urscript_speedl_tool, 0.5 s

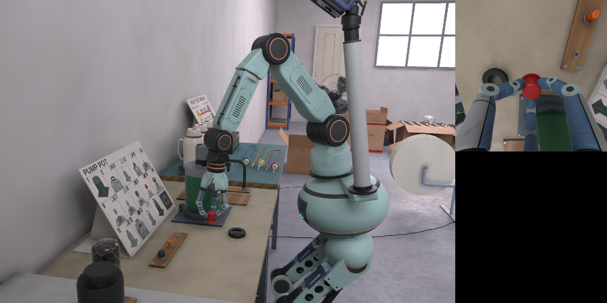R -43 505 1190, -7 100 -4, -81 -3 58, 24, tips 0 -19 146, 18 10 146, -18 11 146. Base. Camera 582, 0 24 97, 100 -2 0

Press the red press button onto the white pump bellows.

speedl(in_tool([0.000, 0.021, -0.172, -0.35, 0.57, -0.57]), a=5)
rq_move(237)
set_thumb([0.000, 0.000, 0.000])
set_index([0.000, 0.000, 0.000])
set_middle([0.000, 0.000, 0.000])
set_base([0.000, 0.000, 0.000])
